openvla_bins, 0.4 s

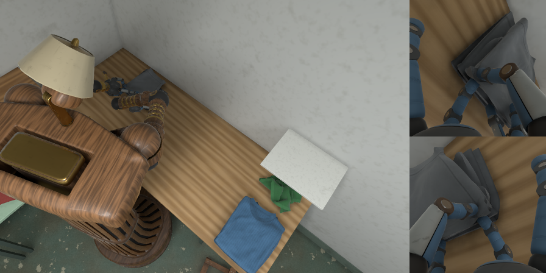R -432 -245 2015, 41 -13 90, -31 91 27, 4, tips 0 -13 175, 120 0 175, 0 10 172, -120 0 175. L -596 -365 2071, 41 -14 90, 30 -91 -28, 1, tips 0 10 175, 120 0 175, -3 -11 172, -120 0 175. Base. Camera 2520, 6 -49 -87

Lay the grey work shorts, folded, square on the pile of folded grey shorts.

128 128 128 128 128 128 68 128 107 136 141 128 119 128 153 139 114 128 118 128 128 128 128 128 128 64 128 150 135 141 128 118 128 103 138 115 128 118 128 128 128
